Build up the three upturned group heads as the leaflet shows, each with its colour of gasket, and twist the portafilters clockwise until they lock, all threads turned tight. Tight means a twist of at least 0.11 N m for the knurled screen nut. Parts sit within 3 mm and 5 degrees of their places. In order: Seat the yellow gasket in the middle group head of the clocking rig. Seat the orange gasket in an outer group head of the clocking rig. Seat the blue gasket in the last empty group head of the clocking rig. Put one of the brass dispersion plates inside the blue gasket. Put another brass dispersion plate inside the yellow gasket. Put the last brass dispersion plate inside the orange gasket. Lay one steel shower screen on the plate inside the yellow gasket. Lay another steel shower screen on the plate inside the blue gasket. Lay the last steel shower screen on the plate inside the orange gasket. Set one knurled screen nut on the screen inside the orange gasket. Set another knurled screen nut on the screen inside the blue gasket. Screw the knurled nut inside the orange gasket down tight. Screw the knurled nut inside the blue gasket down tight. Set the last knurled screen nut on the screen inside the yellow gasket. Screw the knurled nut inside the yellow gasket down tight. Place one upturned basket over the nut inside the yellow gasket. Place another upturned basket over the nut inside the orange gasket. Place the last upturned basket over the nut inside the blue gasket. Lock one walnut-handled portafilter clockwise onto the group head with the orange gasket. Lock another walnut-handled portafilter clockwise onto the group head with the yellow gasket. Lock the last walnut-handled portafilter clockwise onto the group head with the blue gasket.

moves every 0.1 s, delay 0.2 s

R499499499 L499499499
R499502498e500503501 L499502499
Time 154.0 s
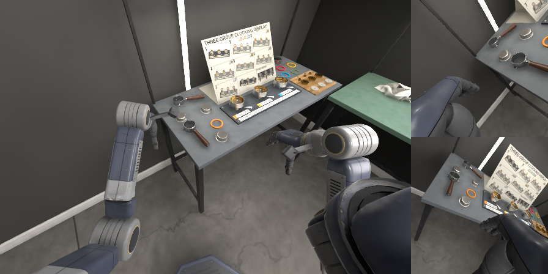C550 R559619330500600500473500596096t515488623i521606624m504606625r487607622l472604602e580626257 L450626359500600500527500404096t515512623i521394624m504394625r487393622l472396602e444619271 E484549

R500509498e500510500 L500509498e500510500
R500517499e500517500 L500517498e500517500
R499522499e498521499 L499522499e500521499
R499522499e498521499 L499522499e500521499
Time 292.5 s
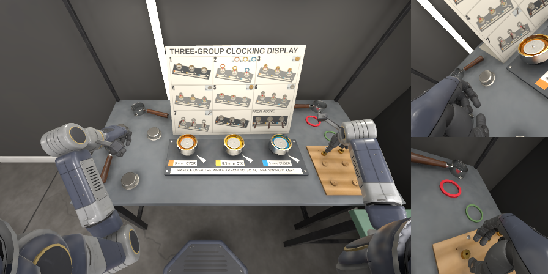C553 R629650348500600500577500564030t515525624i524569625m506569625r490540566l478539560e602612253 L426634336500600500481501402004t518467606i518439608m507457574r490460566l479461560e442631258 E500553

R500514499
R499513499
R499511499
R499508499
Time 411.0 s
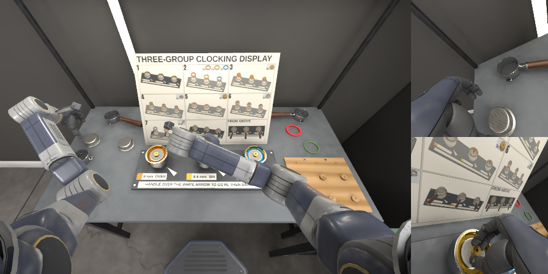C553 R500648340500600500560500580015t515530625i524560626m506561625r490543555l478542551e556614292 L366642368501600500534500406075t515498624i524408625m506408625r490460566l479460559e421612287 E500553

R501500498500452500500t500495499i500507499m501506500e544500488
R501499499499452500500t500499499r500498507l501498506
R501499499499452500500i500501499r500500504l501499503e540490491
R501500499500452501500r500500503
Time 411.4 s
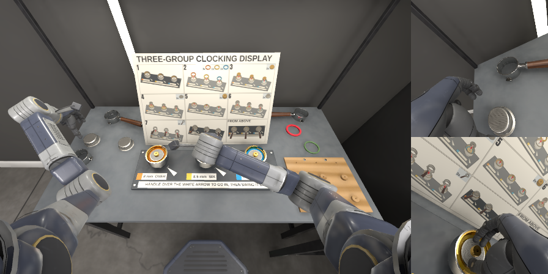C553 R500648340501600499491501600028t515524624i524568625m506567625r490541560l478540554e574613287 L366641368501600500534500406075t515498624i524408625m506408625r490460566l479460559e421612287 E500553

R501500499500452501500r500500502l500500502e534478503
R502499499499454501500r500500502
R502499500499456501500r500500502
R501499500500457501500r500500502l500500502
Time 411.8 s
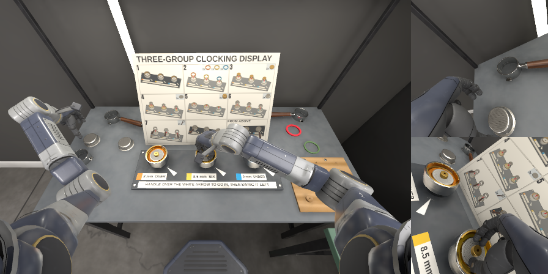C553 R500648340502600500427502569027t515526624i524568625m507567625r490541564l478539557e588605288 L366641368501600500534500406075t515498624i524408625m506408625r490460566l479460559e421612287 E500553

R501499500500457501500
R501499500499455501500r500499501l501500501
R500499500499453500500r500499501l501500501
R499499499500451500500t500504500i500496500m500496500
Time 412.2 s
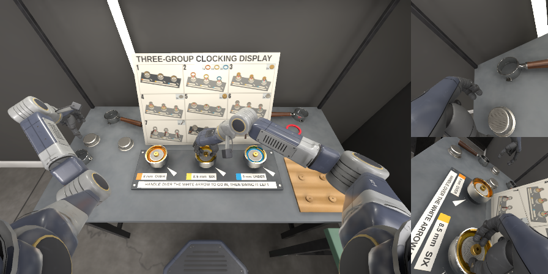C553 R500648340501600500400501509027t515526624i524568625m507567625r490541566l478539559e588596295 L366641368500600500534500406075t515498624i524408625m506408625r490460566l479460559e421612287 E500553

R500498499500450501500e462484528
R500498499500458501500m500496500
R500498499500472500500t500503500i499496500m500495500
R501499498500483500500t500503500
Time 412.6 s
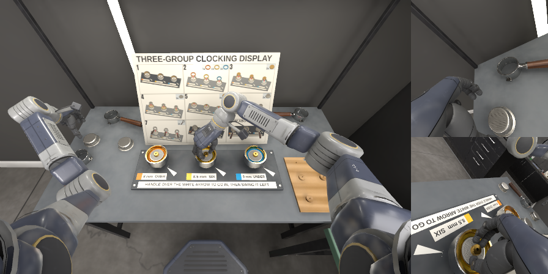C553 R500648340500600500419500442020t515529624i524564625m506564625r490540566l479539560e574590305 L366642368500600500534500406075t515498624i524408625m506408625r490460566l479460559e421612287 E500553

R502500499500491500500i500496500m500495500
R502500499t500499500i500496500m500495500
R501500499500502500500t500499500i500500501m500499500
R501500499500512500500t501507498i499499499m500498498r500500499l500500499
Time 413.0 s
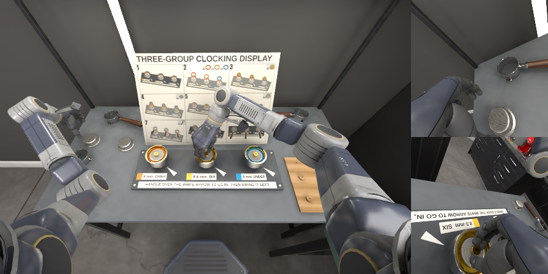C553 R500648340500600500429500429014t515531624i524560625m507559626r490540566l479539560e569589308 L366641368500600500534500406075t515498624i524408625m506408625r490460566l479460559e421612287 E500553

R502500499500525499500t501513497i499496498m499495497r500500497l500500497e522506490
R502500499500536500500t501514496i499494497m499494497
R502500499501544500500t502510497i499495498m500495498r500500497
R501499499501547500500r500500497l501501498e533511476
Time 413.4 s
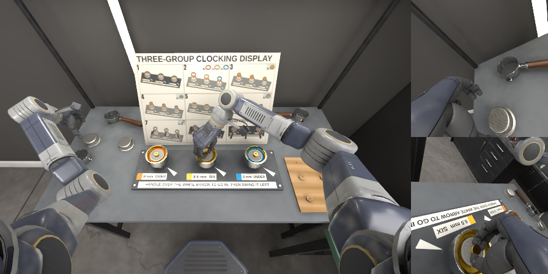C553 R500648340501600500410501457011t514533624i524561625m506558625r490540564l479539557e578592303 L366642368501600500534500406075t515498624i524408625m506408625r490460566l479460559e421612287 E500553

R501499498500547500500i499494498m500495498l501501498
R500500498500546501500t502512497i499492498m499494498r500500497l501501498e515519476
R500499498500545501500t502513496m499493497r500500497l500500498
R500499498500545500500t502514496l500500498e497523482
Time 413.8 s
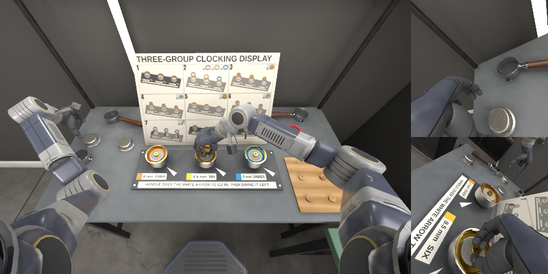C553 R500648340501600500404501527011t515533624i524560625m506558625r490540561l479540555e589598292 L366642368500600500534500406075t515498624i524408625m506408625r490460566l479460559e421612287 E500553

R500500499500545499500t502515495i498492497m500493497r500501497l500500498
R500499499501546499500l500501498
R500499499501548500500
R500499499500549500500e464519501
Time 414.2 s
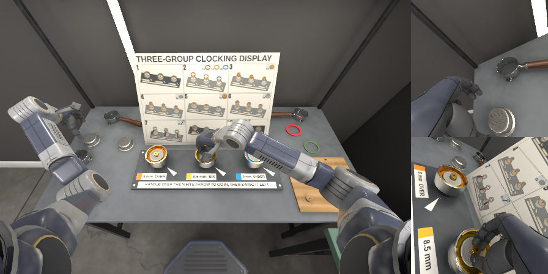C553 R500648340500600499443501582011t514533624i524560625m506558625r490541558l479541553e585609285 L366641368500600500534500406075t515498624i524408625m506408625r490460566l479460559e421612287 E500553

R500499499500549499500r499501499l500501499
R500499500500549499500e456505514
R500499500500549499500
R500499500500549499500t503516495i499493498r500502499e453495516
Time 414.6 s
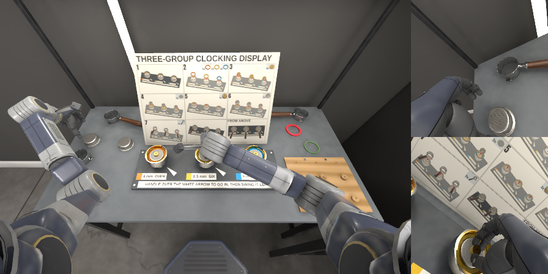C553 R500648340499600499513501599011t514533624i523559625m506558625r490542557l478542551e569615287 L366641368500600500534500406075t515498624i524408625m506408625r490460566l479460559e421612287 E500553

R500499499500550499500
R500499499500543499500
R500499499500524499500
R500499499500508499500
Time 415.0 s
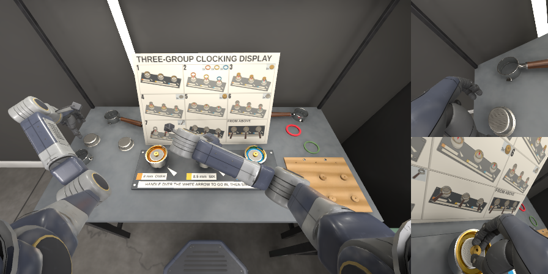C553 R500648340499600500575501566011t513533624i524559625m506558625r490543556l478542551e550614292 L366642368500600500534500406075t515498624i524408625m506408625r490460566l479460559e421612287 E500553

hold
hold
R501499500500498500500t503510497i499495498m500495498
R501499500500496500500t501502500i500499500m500499500
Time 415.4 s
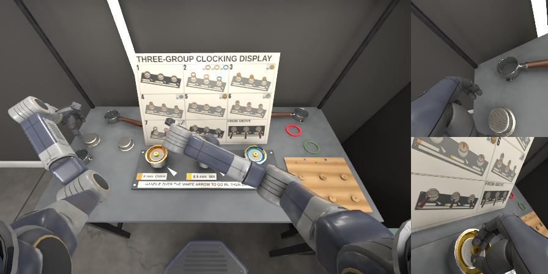C553 R500648340499600500579501561011t513533624i524559625m506558625r490543556l478542551e548613292 L366642368500600500534500406075t515498624i524408625m506408625r490460566l479460559e421612287 E500553

R500499500499492499500t500499500i500501500m500501500
R500499499499485499500t500498500i500503500m500503500e513499501
R501499499500470500500t500497500i500504500m500504500
R501500499500457500500t500495500i500506500m500507500r500499501l500500501
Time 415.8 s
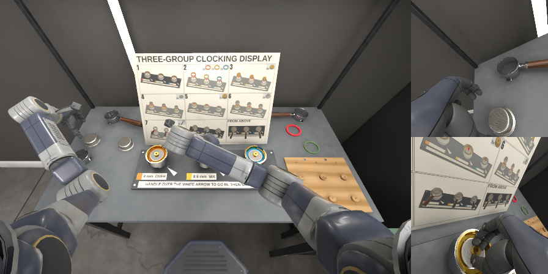C553 R500648340500600500571501571015t513531624i524560625m506560625r490543556l478542551e552613292 L366642368500600500534500406075t515498624i524408625m506408625r490460566l479460559e421612287 E500553

R501500498500453500500t501495500m500506500r500498504l500498503e542504488
R502500498500452500500r500499503l501497504
R502500498500452500500t501500500i500502500r500498506l500499504e542497488
R501500499500452500500t501501500r500500504l500500502
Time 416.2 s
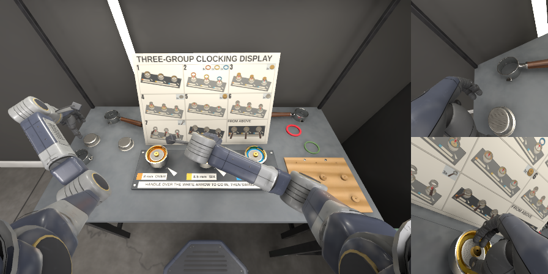C553 R500648340500600500510500599026t514526624i524566625m506567625r490542559l478540554e569615287 L366642368501600500534500406075t515498624i524408625m506408625r490460566l479460559e421612287 E500553

R501500499500452500500r500500504l500500502
R501499499499452500500r500500503e532477505
R502499500499452500500l500500502
R502499500500454501500r500500502
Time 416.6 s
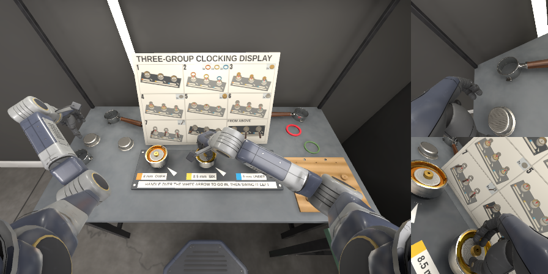C553 R499648340501600499441501581026t515526624i524567625m506567625r490541564l478540557e585609285 L366641368500600500534500406075t515498624i524408625m506408625r490460566l479460559e421612287 E500553

R501500500500455501500r500500502l500500502
R501499500499456501500
R501499500499455500500r500499501l501500501
R500499500500453500500t500501500m501499500l501499501
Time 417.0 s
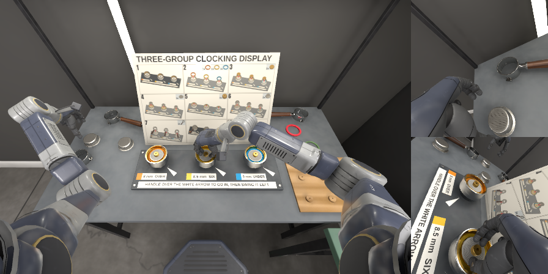C553 R500648340501600500403501524026t515526624i524567625m506567625r490541566l478540559e589599292 L366641368500600500534500406075t515498624i524408625m506408625r490460566l479460559e421612287 E500553

R500499500500451501500t500504500i500496500m501495500
R500499499499450501500
R500498499500459500500t500504500m500495500e465482524
R500498499500473500500t500504500i500496500m500495500
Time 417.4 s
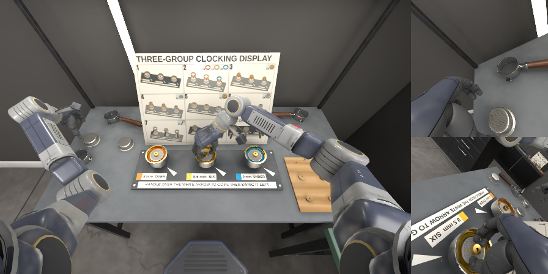C553 R500648340501600500412501453020t515529624i524565625m507564625r490540567l479539560e576593303 L366642368500600500534500406075t515498624i524408625m506408625r490460566l479460559e421612287 E500553

R501499499500484500500m500495500
R501500498500492500500t500504500i500496500m500495500
Rt500499500i500496500m499500500
R502500499500502500500t500505499i500499500m499498499r500500499
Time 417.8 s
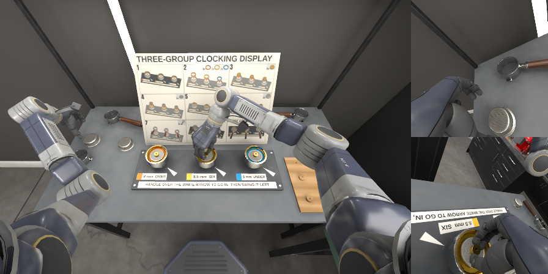C553 R500648340500600500429500430014t515531625i524561625m507559626r490540567l479539560e569589307 L366642368500600500534500406075t515498624i524408625m506408625r490460566l479460559e421612287 E500553

R502500499500513500500t501512496i499497498m499495497r500500497l500501498
R501500499501526500500t501515495i499496498m500493497l501500497e524509488
R501500499501537500500t502511496m500494497r500500497
R501499498500545500500t501511497i499495499m500494498r500500497l501500497
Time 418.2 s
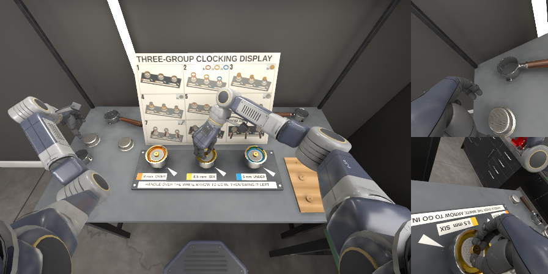C553 R500648340501600500416501445011t515533624i524561625m506558625r490540564l479539558e575591305 L366642368501600500534500406075t515498624i524408625m506408625r490460566l479460559e421612287 E500553

R501499498500547500500r500500497e531512476
R501499499500547500500t501513496i499494498m500493497r500500497l500500498
R500500499500546500500t502515495i498493497m500492496r500500497l500500498
R500500498500544501500t502516495m500491496l500500498
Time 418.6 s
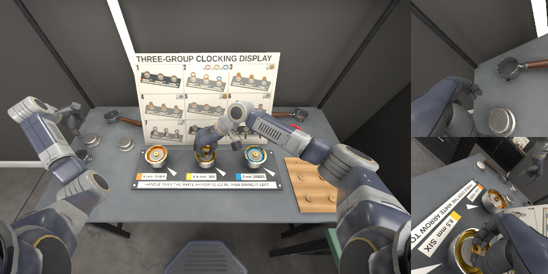C553 R500648340501600500401501511011t515534624i524560625m506558625r490540561l479539555e588597295 L366641368500600500534500406075t515498624i524408625m506408625r490460566l479460559e421612287 E500553

R500500498500543501500i498493498r500501497l500501498
R500499498500543500500l500501498
R500499499500544499500m499492497
R499500499500547500500
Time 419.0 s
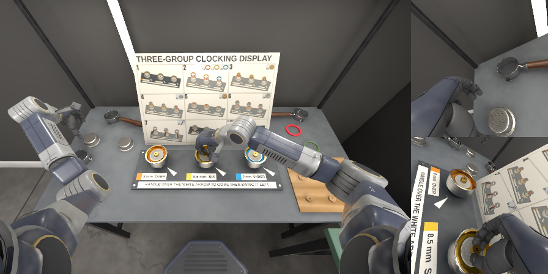C553 R500648340500600499429501570011t515534624i523560625m506558625r490540558l479540552e589604288 L366641368500600500534500406075t515498624i524408625m506408625r490460566l479460559e421612287 E500553

R500500499500549500500r499501499l500501499e465519501
R500499499500549499500
R500500500500549499500
R500500500500549499500r500502499e454502515
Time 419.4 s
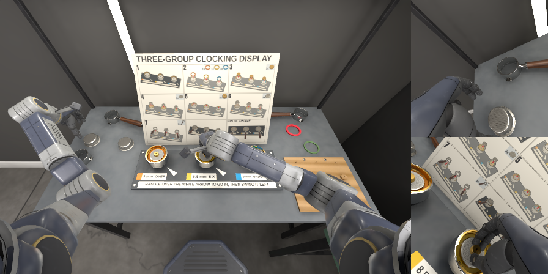C553 R500648340499600499493501600011t514533624i523560625m505558625r490541557l478541551e575613287 L366641368500600500534500406075t515498624i524408625m506408625r490460566l479460559e421612287 E500553

R501499500500549499500
R501499500500549499500
R501499499499545499500e458492512
R500499499499527499500
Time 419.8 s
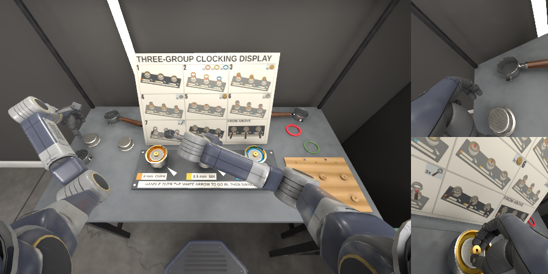C553 R500648340499600500562501578011t514533624i523559625m505557625r490543556l478541551e555614292 L366642368500600500534500406075t515498624i524408625m506408625r490460566l479460559e421612287 E500553

hold
R501499499500501500500
hold
Rt503512496i499496498m500494497
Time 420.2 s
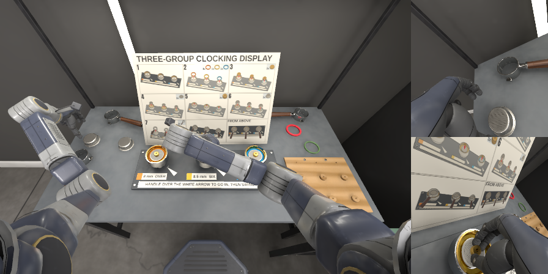C553 R500648340499600500579501561011t513533624i523559625m505558625r490543556l478541551e549612294 L366641368500600500534500406075t515498624i524408625m506408625r490460566l479460559e421612287 E500553

R501499499499499499500t501503499i500499499m500498499
R501499500499497499500t500499500i500501500m500501500
R501499499499491500500t500498500i500502500m500502500
R501499499500483500500t500497500i500504500m500504500
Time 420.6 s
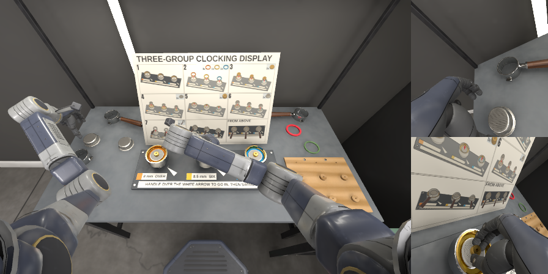C553 R500648340500600500578500563013t513532624i523560625m505558626r490543556l478541551e550612294 L366641368500600500534500406075t515498624i524408625m506408625r490460566l479460559e421612287 E500553

R501500499500469500500t500496500i500505500m500505500
R501500499499457500500t501495500i500505501m500508500r500499502l501498503e539503492
R501500498499453500500t501497500m501506500r500498506l500498505
R501500498500452500500r500499505l500499504e544499488
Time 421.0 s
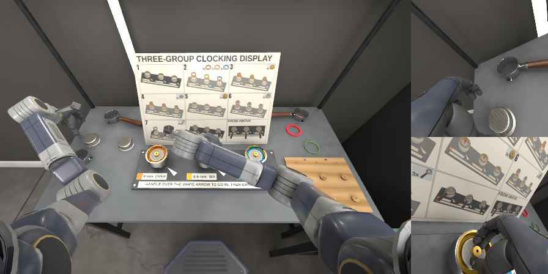C553 R500648340500600499543501590023t513527624i523565625m505564626r490543556l478541551e561614291 L366642368501600500534500406075t515498624i524408625m506408625r490460566l479460559e421612287 E500553

R501500498500452500500t501500500m501500500r500499503l500500502
R501499499500452500500r500498503l501500502e541489492
R501500499500452501500r500498504
R502500499499453501500r500499503
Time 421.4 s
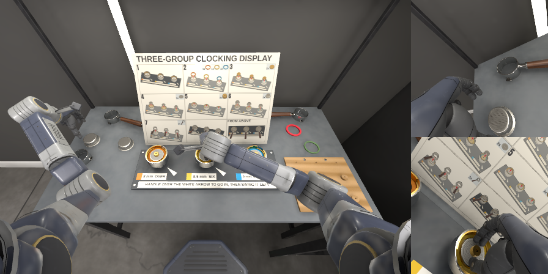C553 R499648340501600499471501596026t515526624i523567626m506567626r490540562l478540556e579612286 L366641368501600500534500406075t515498624i524408625m506408625r490460566l479460559e421612287 E500553

R502500499499454500500r500500502l500500502e525471511
R501499500500456501500i501501500r500501501
R501499500499457501500r500501501l500500502
R501499500499458501500r500501501
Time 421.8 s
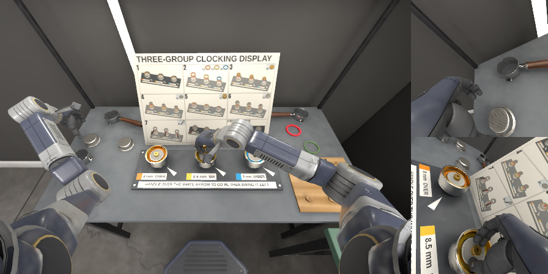C553 R499648340501600500416501554026t515526624i523567626m506567626r490539565l479539558e590601290 L366642368500600500534500406075t515498624i524408625m506408625r490460566l479460559e421612287 E500553

R501499500500457501500
R500499500500454500500t500501500i500498500m500498500
R500499499500451500500t500505500i500494500m500494500
R500499499500450500500
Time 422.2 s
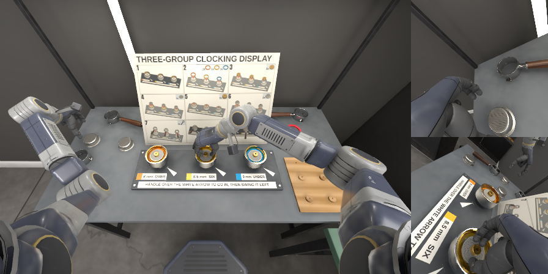C553 R500648340501600500400501491026t515526624i524567626m506567626r490540566l479539559e585595298 L366642368500600500534500406075t515498624i524408625m506408625r490460566l479460559e421612287 E500553

R500499499500458501500t500505500i500494500m500494500e464484524
R500499499500471501500t500504500i500494500m500494500
R501499499500483500500t500504500i500494500m500494500
R501499499500491499500t500500499i499498499m500499499
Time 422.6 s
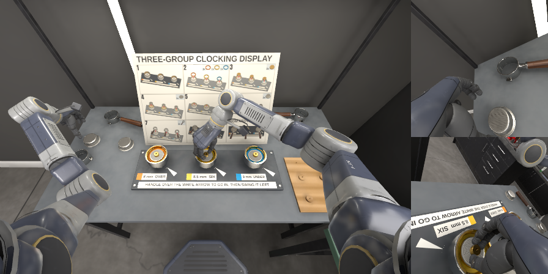C553 R500648340500600500424500435014t515531625i524561626m506560626r490540566l479539559e572589307 L366642368500600500534500406075t515498624i524408625m506408625r490460566l479460559e421612287 E500553

Rt500507498i499496498m500497498r500500499
R502500499500502500500t501514495i498494497m499494496r500500497l500500497
R502499499500513500500t501518494i498491497m499492496l501500497
R501499499500525500500r500500497
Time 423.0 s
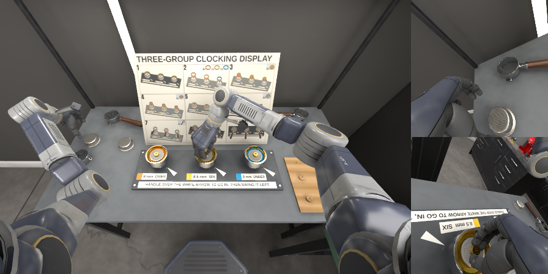C553 R500648340500600500429500430012t515532624i524559625m506558625r490540565l479539559e570588308 L366642368500600500534500406075t515498624i524408625m506408625r490460566l479460559e421612287 E500553

R501499499501536500500t502516495r500500497l501501498e531511483
R501499499501544500500i498491497l500500498
R501499499500547500500r500500497l500500498
R501499499500547500500r500500497l500500498
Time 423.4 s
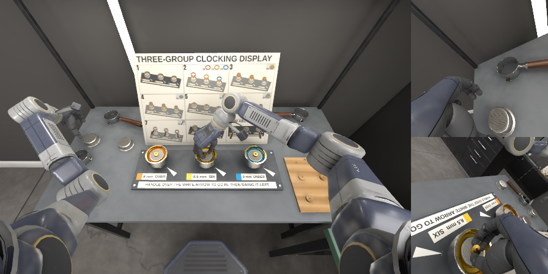C553 R500648340501600500403501474010t515533624i524559626m506558625r490540561l479540555e582593300 L366642368500600500534500406075t515498624i524408625m506408625r490460566l479460559e421612287 E500553

R501499499500546501500e516518476
R501499499500544501500r500501497l500501498
R500499499500543500500
R500499499500544500500
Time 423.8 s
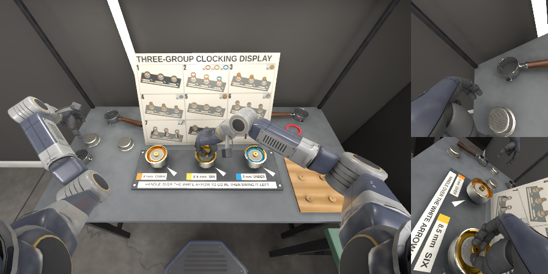C553 R500648340500600499409501542010t515533624i524559625m506558625r490540558l479540553e590600290 L366642368500600500534500406075t515498624i524408625m506408625r490460566l479460559e421612287 E500553

R500499499500546500500r499501499l500501499
R500499499500548499500
R500499499500549499500
R500499500500549499500r500501499e460513507
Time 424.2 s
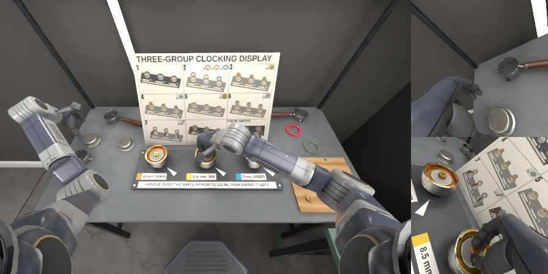C553 R500648340500600499457501590010t515533624i524559625m505558625r490542557l478541552e582611285 L366641368500600500534500406075t515498624i524408625m506408625r490460566l479460559e421612287 E500553

R500499500500549499500
R501499500500550499500e455501516
R501499499500550499500
R501499500500549499500
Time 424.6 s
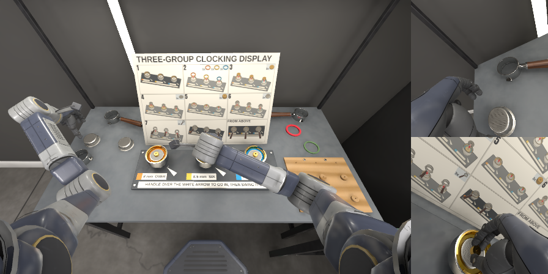C553 R500648340499600499530501595010t514533624i524558625m505558625r490542556l478542551e565615289 L366642368500600500534500406075t515498624i524408625m506408625r490460566l479460559e421612287 E500553

R500499499500544499500e459491512
R500498499500527499500
hold
R501499499
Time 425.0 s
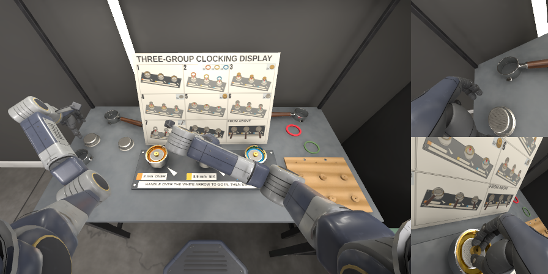C553 R500648340499600500578500562010t513533624i524558625m505558625r490542556l478542551e549613293 L366642368500600500534500406075t515498624i524408625m506408625r490460566l479460559e421612287 E500553

hold
Rt503512497i499495498m500495498
R501499499499499500500t501503499i500498499m500498499
R501499499499497500500t500499500i500501500m500501500
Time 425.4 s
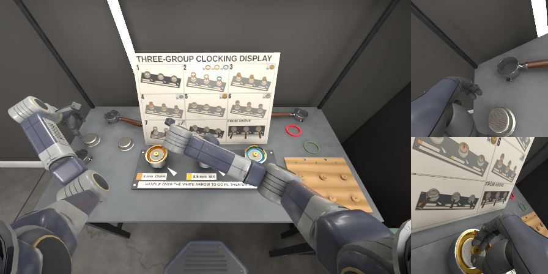C553 R500648340499600500579500561010t513533624i524558625m505558625r490542556l478542551e549612293 L366641368500600500534500406075t515498624i524408625m506408625r490460566l479460559e421612287 E500553

R501499499500491500500t500498500i500502500m500502500
R501499499500483500500t500497500i500503500m500504500
R501499499500469500500t500496500i500505500m500505500r500500501
R501499499500457500500t501495500i500507500m500507500r500498503l500498504e538504491
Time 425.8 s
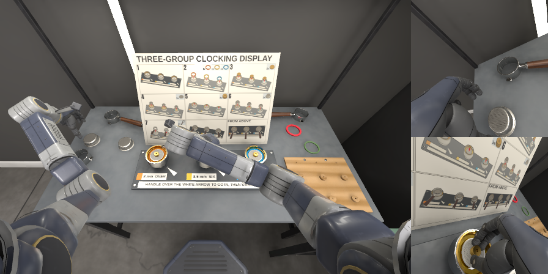C553 R500648340499600500570501572015t513530624i524560625m505561625r490542556l478542551e552613292 L366642368501600500534500406075t515498624i524408625m506408625r490460566l479460559e421612287 E500553

R501500498500453500500m501505500r500498506l500499503
R501500498500452500500t502499500r500499504l501497504e543500487
R501500498500452500500r500500503l501499504
R501500499500452500500r500500502l501499504e540490492
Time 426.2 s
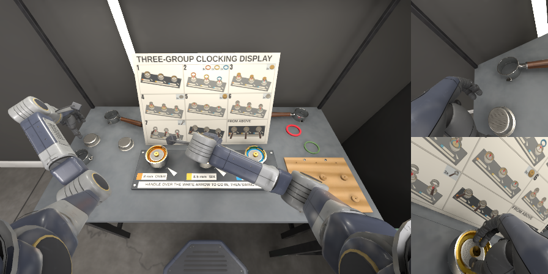C553 R500648340500600499508501600026t514526624i524567625m506567625r490540561l478540555e570615287 L366642368500600500534500406075t515498624i524408625m506408625r490460566l479460559e421612287 E500553

R501500499500452501500r500500502
R501499499499453501500r500500502l500500502
R501499499499454501500r500500502
R502499500500456501500r500500502
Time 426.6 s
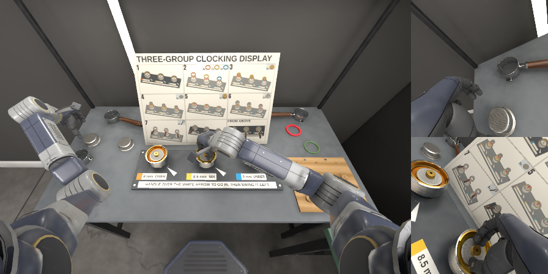C553 R499648340501600499439501579026t515526624i524567625m506567625r490541563l479539559e585609286 L366642368500600500534500406075t515498624i524408625m506408625r490460566l479460559e421612287 E500553

R502499500500457501500r500500502
R501499500499456500500
R500499500499455500500
R500499500499453501500t500501500i500499500m500498500
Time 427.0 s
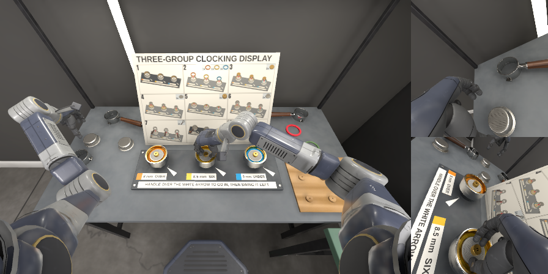C553 R500648340502600500403502524026t515526624i524567625m506567625r490540566l479539559e589598293 L366641368500600500534500406075t515498624i524408625m506408625r490460566l479460559e421612287 E500553

R500499500500451501500t500504500i500495500m500495500
R500499499500450501500e463482528
R500498499500459501500t500504500i500495500m500495500
R500498499500473500500t500504500i500495500m500495500
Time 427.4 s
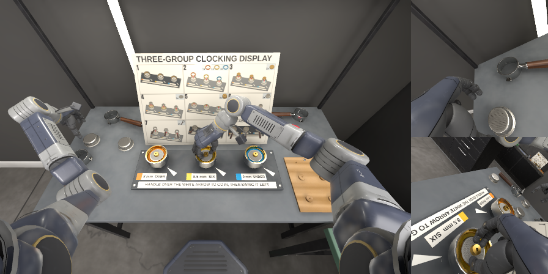C553 R500648340501600500412501453019t515529624i524563625m506563625r490540566l479539559e577592303 L366642368500600500534500406075t515498624i524408625m506408625r490460566l479460559e421612287 E500553

R501499498500484500500i500495500m500495500
R501500499501492500500t500501500i500495500m500495500
Ri499499500m500499500
R502500499500503499500t500508498i499496499m500497498r500500499l500500499
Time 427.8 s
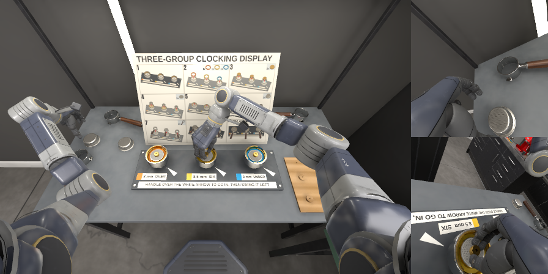C553 R500648340500600500429500429013t515531625i524559626m506559626r490540566l479539559e569589307 L366642368500600500534500406075t515498624i524408625m506408625r490460566l479460559e421612287 E500553

R502500499500514500500t501515495i498494497m499494496r500500497l501500497
R501500500500526500500t502518495i498492497m499492496e523508489
R502500499500537500500t502516495r500500497
R501500499500544500500t501511497i499493498m500495498r500500497l501501497
